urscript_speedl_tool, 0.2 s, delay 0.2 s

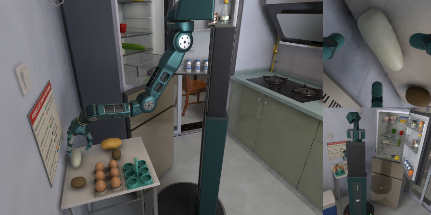R -456 627 874, -31 94 -13, 77 17 -62, 97, tips 0 -57 152, 49 28 152, -49 28 152. Base. Camera 1529, -1 42 91, 100 2 0

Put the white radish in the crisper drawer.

speedl(in_tool([0.000, 0.004, 0.088, 0.00, 0.00, 0.00]), a=5)
rq_move(88)
set_thumb([0.000, 0.000, 0.000])
set_index([0.000, 0.000, 0.000])
set_middle([0.000, 0.000, 0.000])
set_base([0.000, 0.000, 0.00])
